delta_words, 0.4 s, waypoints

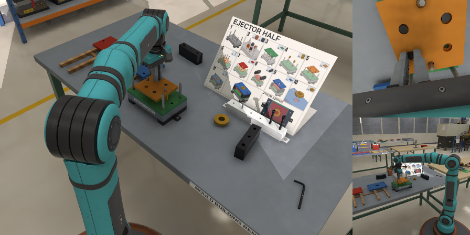R -67 682 938, 1 100 1, -70 2 -72, 10. Base. Camera 793, 0 69 72, 100 -1 0

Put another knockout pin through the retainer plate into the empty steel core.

R right 0 open 12 B500500500
